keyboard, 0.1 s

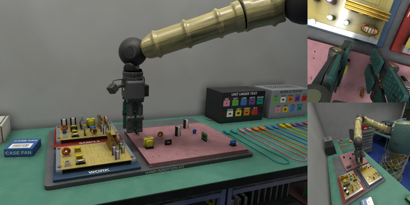R -62 259 775, 0 100 0, -35 0 94, 34. Camera 359, 1 23 97, 100 -3 0

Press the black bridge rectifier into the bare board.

> d23 w5
